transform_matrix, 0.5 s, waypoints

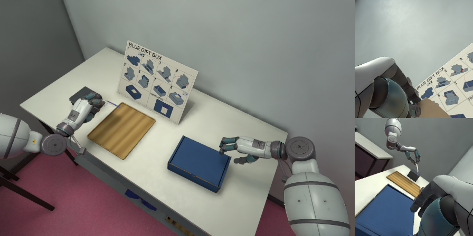R 716 -122 149, -3 35 -94, -10 93 35, 50, tips 21 23 153, 30 93 154, 6 93 154. L 596 469 183, 84 19 -51, -52 -2 -86, 0, tips 22 -48 153, 30 -63 154, 6 -64 154. Camera 264 -98 883, 53 28 -80, 54 -84 7
right matrix: -0.994 -0.103 -0.033 0.716 -0.108 0.930 0.351 -0.122 -0.006 0.352 -0.936 0.149; gripper: 0.050; thumb: 0.021 0.023 0.153; index: 0.030 0.093 0.154; middle: 0.006 0.093 0.154
left matrix: 0.171 -0.517 0.839 0.596 -0.982 -0.022 0.187 0.469 -0.078 -0.856 -0.512 0.183; gripper: 0.000; thumb: 0.022 -0.048 0.153; index: 0.030 -0.063 0.154; middle: 0.006 -0.064 0.154

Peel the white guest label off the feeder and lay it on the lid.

right matrix: -0.994 -0.103 -0.033 0.717 -0.108 0.930 0.352 -0.122 -0.006 0.353 -0.936 0.149; gripper: 0.051; thumb: 0.021 0.022 0.153; index: 0.030 0.094 0.155
left matrix: 0.192 -0.524 0.830 0.618 -0.978 -0.033 0.206 0.276 -0.081 -0.851 -0.518 0.179; gripper: 0.001; thumb: 0.024 -0.062 0.148; index: 0.029 -0.053 0.150; middle: 0.006 -0.058 0.151
